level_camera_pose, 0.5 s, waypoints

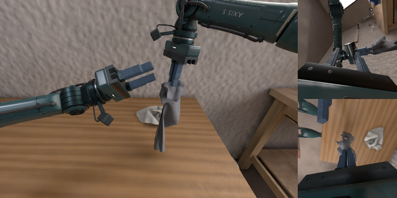R 80 177 399, -14 99 -5, -43 -1 90, 5. L 2 118 323, 94 -31 17, 13 74 66, 49. Base. Head 0 31. Camera 1314, 0 52 85, 100 0 0
R520544350486599495457499590005 L500529331594469517513574566049 B500500500 E500500

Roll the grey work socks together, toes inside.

R520544350486599495458499591000 L499534339591479535531591474049 E500501
